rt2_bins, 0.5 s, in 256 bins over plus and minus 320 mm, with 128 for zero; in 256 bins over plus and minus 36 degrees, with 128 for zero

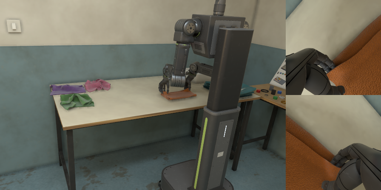R 387 -116 38, -31 0 -95, 95 0 -31, 33, tips 13 16 104, 17 62 105, 3 62 105, -10 61 102, -23 63 92. L 382 94 37, -31 0 -95, -95 0 31, 33, tips 12 -17 104, 18 -62 105, 3 -62 105, -10 -61 102, -24 -64 92. Base. Camera -1069 1045 658, 83 -43 -36, -44 -90 6

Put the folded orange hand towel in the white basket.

0 128 128 128 129 125 128 151 128 128 128 128 128 128 128 128 128 128 128 128 128 128 128 128 128 128 127 126 128 150 128 128 128 128 128 128 128 128 128 128 128 128 128 128 128 128 128 128
